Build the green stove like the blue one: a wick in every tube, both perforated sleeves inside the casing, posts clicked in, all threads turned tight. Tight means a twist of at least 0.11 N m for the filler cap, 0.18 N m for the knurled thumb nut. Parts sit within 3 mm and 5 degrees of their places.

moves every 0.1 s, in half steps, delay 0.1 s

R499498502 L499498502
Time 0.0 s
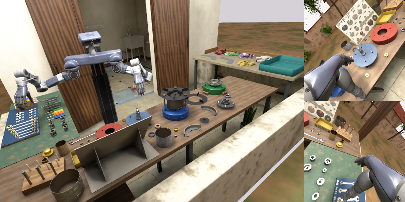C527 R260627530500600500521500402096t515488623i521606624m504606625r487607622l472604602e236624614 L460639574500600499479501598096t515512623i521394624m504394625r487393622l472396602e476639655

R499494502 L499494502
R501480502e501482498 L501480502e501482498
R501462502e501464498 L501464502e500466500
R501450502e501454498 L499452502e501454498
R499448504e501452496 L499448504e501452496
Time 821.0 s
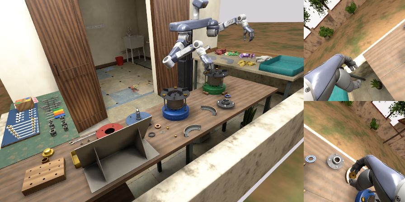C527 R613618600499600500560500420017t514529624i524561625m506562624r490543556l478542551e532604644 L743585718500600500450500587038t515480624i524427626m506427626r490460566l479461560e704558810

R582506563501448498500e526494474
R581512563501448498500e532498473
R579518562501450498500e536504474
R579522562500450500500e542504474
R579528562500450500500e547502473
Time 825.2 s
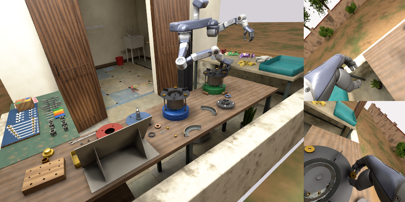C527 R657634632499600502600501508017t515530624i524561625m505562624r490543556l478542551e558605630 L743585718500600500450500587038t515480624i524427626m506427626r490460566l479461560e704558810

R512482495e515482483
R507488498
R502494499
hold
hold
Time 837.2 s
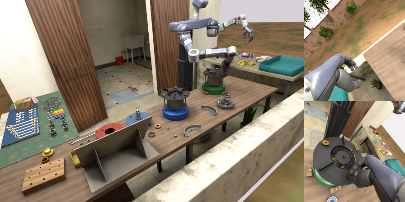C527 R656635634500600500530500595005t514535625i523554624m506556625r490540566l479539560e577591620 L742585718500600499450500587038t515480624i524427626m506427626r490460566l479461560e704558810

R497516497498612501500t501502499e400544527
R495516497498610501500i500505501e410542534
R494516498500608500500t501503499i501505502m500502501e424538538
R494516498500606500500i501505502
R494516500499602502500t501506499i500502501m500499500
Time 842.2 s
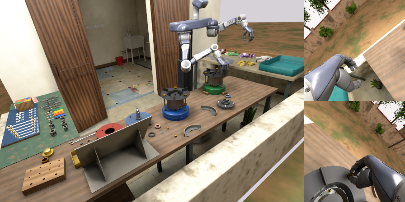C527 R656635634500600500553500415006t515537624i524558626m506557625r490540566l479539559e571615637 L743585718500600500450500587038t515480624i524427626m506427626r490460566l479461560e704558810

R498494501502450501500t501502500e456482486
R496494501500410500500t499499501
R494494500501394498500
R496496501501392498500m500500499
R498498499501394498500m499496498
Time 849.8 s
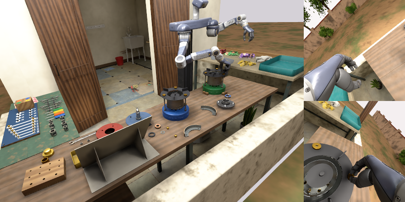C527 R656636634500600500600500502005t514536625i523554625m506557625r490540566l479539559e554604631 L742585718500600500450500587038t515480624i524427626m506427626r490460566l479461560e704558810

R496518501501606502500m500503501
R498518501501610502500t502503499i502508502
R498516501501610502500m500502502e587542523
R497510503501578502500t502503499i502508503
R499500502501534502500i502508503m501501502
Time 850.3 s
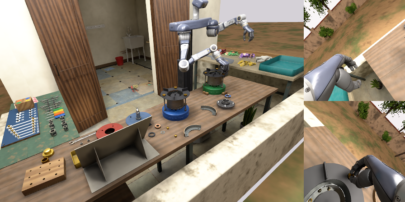C527 R656636634501600499559499419006t515537624i523556625m506558625r490540566l479539559e570615637 L742585718500600500450500587038t515480624i524427626m506427626r490460566l479461560e704558810

R498496501501476502500i501505502
R496494501501426502500t500501500i499496499e437478487
R494494500500400500500t499498501i499494498m500501501
R494496500501392498500
R496498501501392498500m499499499
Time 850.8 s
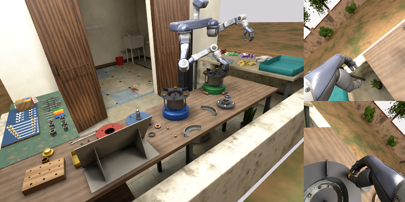C527 R656635634499600500590501456006t516537624i524558626m507559627r490540566l479539559e558609634 L742585718500600500450500587038t515480624i524427626m506427626r490460566l479461560e704558810

R498498499501394498500m500498499
R501498498502396499500m500499499
R501498498502396499500
R500496500501396498500
R498496501501394498500
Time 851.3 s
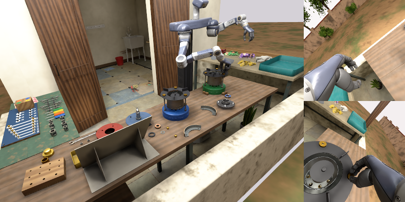C527 R656635633499600500587501550006t516536625i524557626m506557626r490540566l479539559e562598625 L743585718500600500450500587038t515480624i524427626m506427626r490460566l479461560e704558810

R498498501501392498500e587458467
R499500502501390498500
R500500500500390500500
R499502502500392500500e605458495
R498504501500418500500
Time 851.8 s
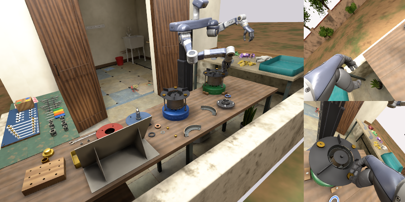C527 R656635633500600500503500600006t516536625i524557626m506557626r490540566l479539559e587587620 L743585718500600500450500587038t515480624i524427626m506427626r490460566l479461560e704558810

R498502501500460500500
hold
hold
hold
hold
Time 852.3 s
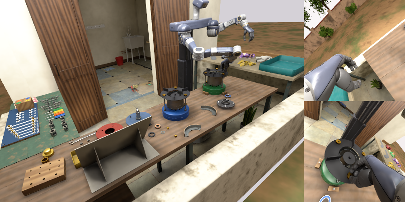C527 R656635634500600500476500597006t516536625i524557626m506557626r490540566l479539559e592585620 L742585718500600500450500587038t515480624i524427626m506427626r490460566l479461560e704558810

R498510501
R498518501500506500500
R496516499498544499500
R497516497498586499500e421536500
R497516497500606500500t499501499e399542506
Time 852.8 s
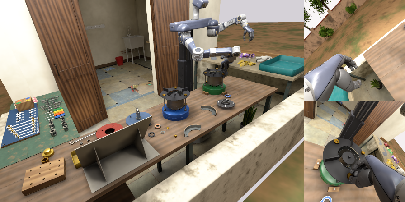C527 R656636634500600500497500600005t515536625i524556625m506556624r490540566l479539559e583589620 L743585719500600499450500587038t515480624i524427626m506427626r490460566l479461560e704558810

R497516497500610500500m500502502e396546518
R496516499500610500500i500501500e400548527
R496516499500610500500m500503503e408544533
R494514498501608502500t500502500i500502501
R494516498501606502500t500503500m500504503
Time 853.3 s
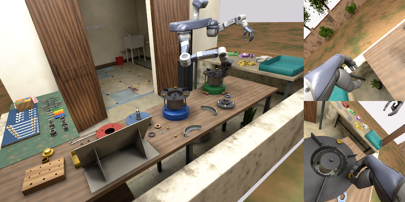C527 R656636634500600499583500556006t514535624i524556625m506555624r490540566l479539559e559599626 L743585718500600500450500587038t515480624i524427626m506427626r490460566l479461560e704558810

R496516501500604500500i500502501
R495516503500602500500t501503500m500505504
R495516503502602501500m501505504
R497516503502606501500t502503499m501505504
R497516503502610501500t502503499m501505504
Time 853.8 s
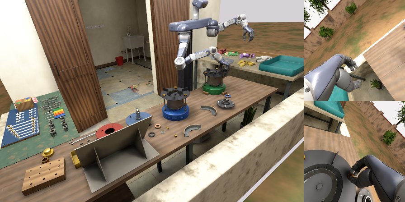C527 R656636633501600499593499464006t514536625i524558626m506556624r490540566l479539559e558610635 L742585718500600500450500587038t515480624i524427626m506427626r490460566l479461560e704558810

R499516504504610501500i500499500e585542525
R499508504504578501500t502504499m501506504
R498498506
R499496504502476501500t503504499
R498494501500426500500t501500500m500505503
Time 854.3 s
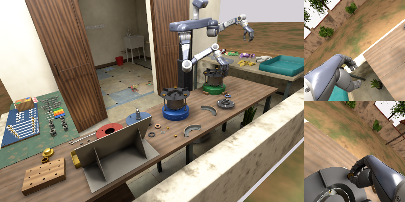C527 R656635634500600500555500417004t516538624i524557626m507558626r490540566l479539559e569615637 L743585718500600500450500587038t515480624i524427626m506427626r490460566l479461560e704558810

R496496501500400500500t499498501e420464481
R494498500500392500500m500503501
R496498499501392498500m500497497
R498498499502394499500m500496497
R499496498502396499500m500496498
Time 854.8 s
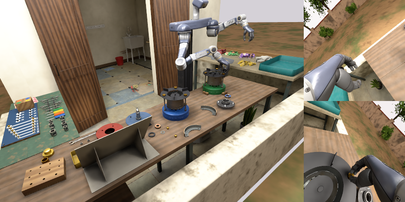C527 R655635634499600500600501494007t515537625i524557626m507560627r490540566l479539559e555603630 L742585718500600500450500587038t515480624i524427626m506427626r490460566l479461560e704558810

R499496498501396498500
R498498499501396498500
R498498501502394499500
R499498502502392499500
R499498502501390498500e597458476
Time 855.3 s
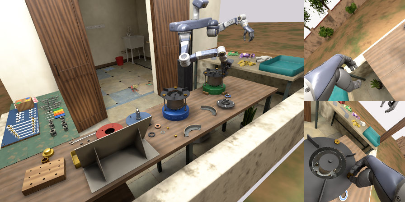C527 R655635633499600500560500580005t515537625i524557626m507557626r490540566l479539559e571594622 L743585718500600500450500587038t515480624i524427626m506427626r490460566l479461560e704558810

R499500502501392498500
R500504500500392500500
R498504501500416500500e581466501
R498500501500460500500
hold
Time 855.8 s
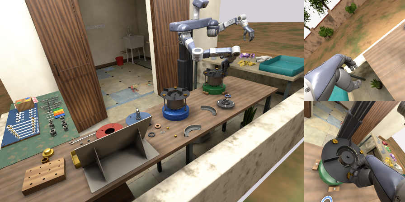C527 R656635634500600501477499597005t515537625i524557626m507557626r490540566l479539559e592585620 L743585718500600500450500587038t515480624i524427626m506427626r490460566l479461560e704558810

hold
R494500498498500499500
hold
R499500502
R499506502
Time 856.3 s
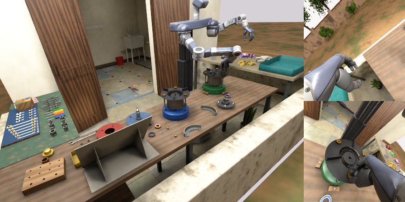C527 R656635633500600500476500597005t515537625i524557626m507557626r490540566l479539559e592585620 L743585718500600500450500587038t515480624i524427626m506427626r490460566l479461560e704558810

R498514501
R496518501500524500500
R496518499500568500500
R497518495498598499500i500503500m500502500e406544504
R497518495498608499500i501504501e396544511
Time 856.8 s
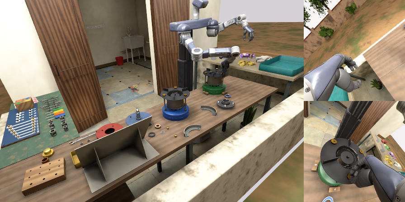C527 R656636634500600500507500600004t514536625i523554625m506555625r490540566l479539559e581590620 L743585719500600499450500587038t515480624i524427626m506427626r490460566l479461560e704558810

R495516497498610499500t501501499i501505501m500503501e395546522
R495516497500610500500i501505502e401546531
R496516499500610500500e414542537
R496516499500608500500i501506503m500503502e428536537
R494516500500604500500e449536536
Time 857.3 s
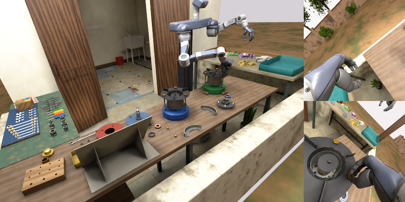C527 R656636634500600500588500547005t514536624i523554624m506556624r490540566l479539559e558600627 L743585718500600500450500587038t515480624i524427626m506427626r490460566l479461560e704558810

R494518500499602502500t502502500i501507503m500504502e472540536
R496518501499602502500t502502500i501508503e498548537
R498518501501604502500m500503502
R498518501501608502500i502509502
R498518501501610502500i502510502
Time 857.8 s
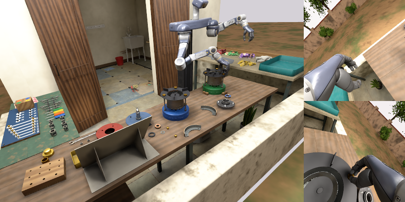C527 R656636634501600500589499455005t515536625i523554625m506558625r490540566l479539559e560612636 L742585718500600500450500587038t515480624i524427626m506427626r490460566l479461560e704558810

R498514501501598502500t501502499e582532520
R499504502501556502500
R499498502501506502500i502509502
R498494501502450501500i500497500
R496494501500410500500i499494498m501502501e426472484
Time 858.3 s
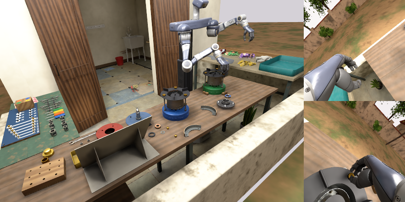C527 R656636634500600500560500420009t516537624i525564627m506558626r490540566l479539559e567614637 L743585718500600500450500587038t515480624i524427626m506427626r490460566l479461560e704558810

R494494500500394500500t499499501i499494499m501501501
R494496500500392500500i499497499m500498499
R496498499502394499500
R499498498502396499500
R501496498501396496500
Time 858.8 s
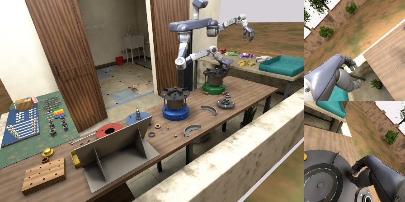C527 R655635634498600500600502503006t515536625i523557625m506558626r490540566l479539559e556602629 L742585718500600500450500587038t515480624i524427626m506427626r490460566l479461560e704558810

R500496500501396496500
R498498499501394498500
R498498499500392500500
R499498502500392500500e595458471
R499500502501392498500
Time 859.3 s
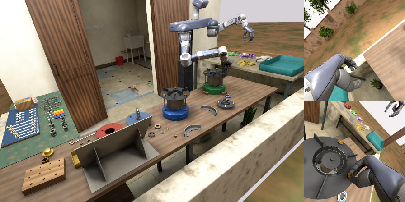C527 R656635633499600500552501585006t515536625i523557625m506558626r490540566l479539559e573593621 L743585718500600500450500587038t515480624i524427626m506427626r490460566l479461560e704558810

R498502501501390498500e604458490
R498504501500398500500
R498502501500438500500
R498500501500478500500
hold
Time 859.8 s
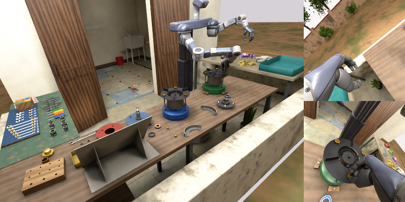C527 R656635634500600500476500597006t515536625i523557625m506558626r490540566l479539559e592586620 L743585718500600500450500587038t515480624i524427626m506427626r490460566l479461560e704558810

hold
hold
hold
R498510501
R498518501500508500500
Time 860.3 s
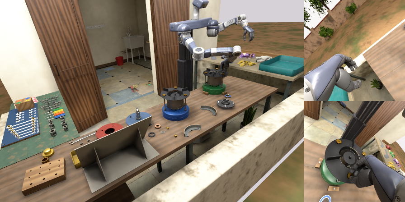C527 R656635633500600500476500597006t515536625i523557625m506558626r490540566l479539559e592586620 L743585718500600500450500587038t515480624i524427626m506427626r490460566l479461560e704558810

R496516499500546500500e461518498
R497516497498586499500e419534499
R497516497500604500500i501503501e401544507
R497516497500610500500e398548518
R497516497499610502500t501501499i501504502m500502501e400548527
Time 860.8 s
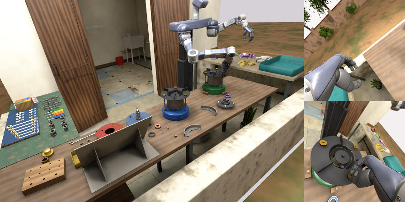C527 R656636634500600500536500593005t514536625i523555624m506556624r490540566l479539559e573593621 L742585718500600500450500587038t515480624i524427626m506427626r490460566l479461560e704558810

R494516498499610502500e408544533
R494516498500608500500i501505502m500503501e420540537
R494516498500606500500t501502500i501506503m500503502
R496516501499604502500t502502500i501507503
R496518501499600502500i501508503m501502502
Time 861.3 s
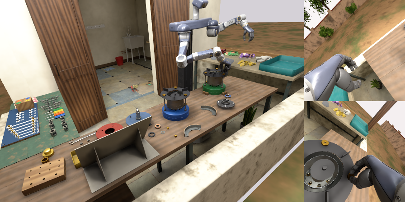C527 R656636634501600500598499520005t515536624i523554625m506557625r490540566l479539559e555602629 L742585718500600500450500587038t515480624i524427626m506427626r490460566l479461560e704558810

R496518501499602502500
R498518501501608502500i502509503m501502502
R498518501501610502500i502510502
R498518501501608502500t500502499
R497510503501578502500i502511502
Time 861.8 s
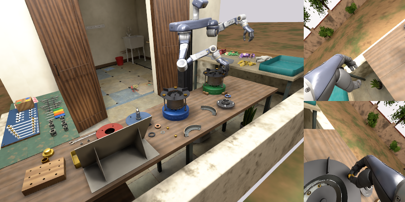C527 R656636633501600499572499431005t516536624i523554625m507557625r490540566l479539559e567615637 L742585718500600500450500587038t515480624i524427626m506427626r490460566l479461560e704558810

R499500504501534502500
R498496501501476502500t500502500i500501500m500502502e484488491
R496494501502426501500t500501500i499494499
R493494502502400501500t500499501e418464480
R495496503501392498500i499496499m500501500
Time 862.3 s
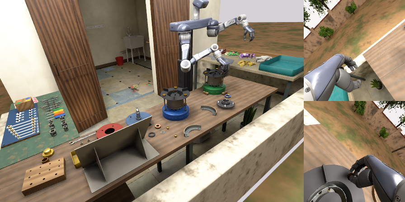C527 R656635634499600500579501439007t515538624i524560626m507559627r490540566l479539559e561612635 L743585718500600500450500587038t515480624i524427626m506427626r490460566l479461560e704558810

R496498499501392498500m500499498
R499498498502396499500m500498499
R501496498502396499500m500499499
R500496500501396498500
R498498501501396498500
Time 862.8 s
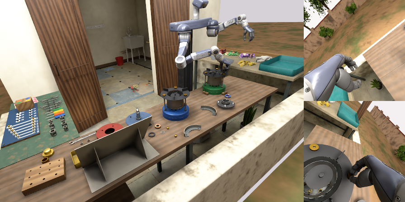C527 R656635633499600500595501532006t515537625i524557625m507557625r490540566l479539559e558599626 L743585718500600500450500587038t515480624i524427626m506427626r490460566l479461560e704558810

R498498501501394498500
R499498502502392499500
R499498502502390499500e598456474
R499500502500390500500
R498504499498392499500
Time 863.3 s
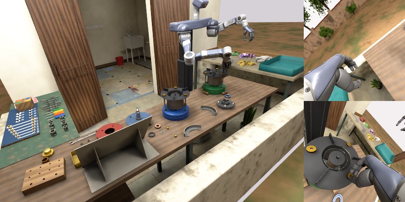C527 R656635633500600500524500597006t515537625i524557625m507558625r490540566l479539559e582589620 L743585718500600500450500587038t515480624i524427626m506427626r490460566l479461560e704558810

R498504501500416500500e578466502
R498502501500460500500
hold
hold
hold
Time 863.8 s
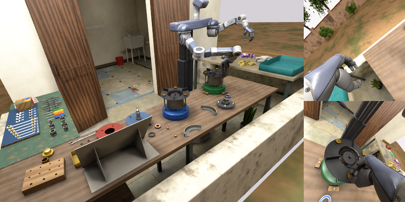C527 R656635634500600500476500597006t515537625i524557625m507558625r490540566l479539559e592585620 L743585718500600500450500587038t515480624i524427626m506427626r490460566l479461560e704558810

hold
R498508501
R498516501500506500500
R498516499500544500500
R497516497498586499500e421540502
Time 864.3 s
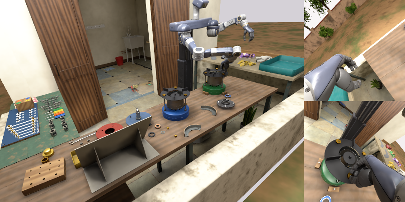C527 R656636634499600500481500598005t515536625i523555624m507556625r490540566l479539559e589587620 L743585719500600500450500587038t515480624i524427626m506427626r490460566l479461560e704558810

R497516497499606498500t500501499e397546508
R497516497498610499500m500501501e394548517
R497516497500610500500i501504502e400548527
R497516497500610500500e408544533
R496516499499608502500m499502502
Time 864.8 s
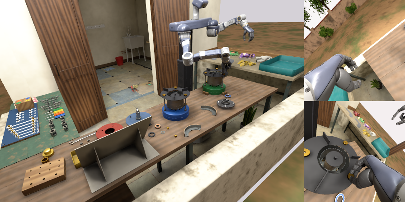C527 R656636634500600500570500571005t514535624i523554624m506556624r490540566l479539559e563597624 L742585718500600500450500587038t515480624i524427626m506427626r490460566l479461560e704558810

R494516498499606502500t502503499i501506502
R494518498499604502500m500503502
R494518500499602502500i502507502
R496516501499602502500t502504500i502508503
R497516503501606502500m500503502
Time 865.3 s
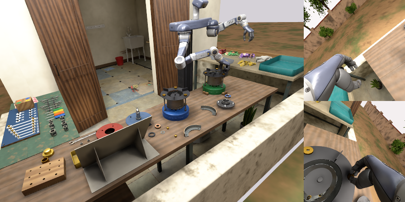C527 R656636633501600500599499483006t515535624i523555624m506557625r490540566l479539559e555607633 L742585718500600500450500587038t515480624i524427626m506427626r490460566l479461560e704558810

R498516501501610502500i502508503
R498516501501610502500i502509503
R498510501499578502500t502503499m500502502
R499500502499534502500
R498496499502478501500t500500499i502509502e482490491
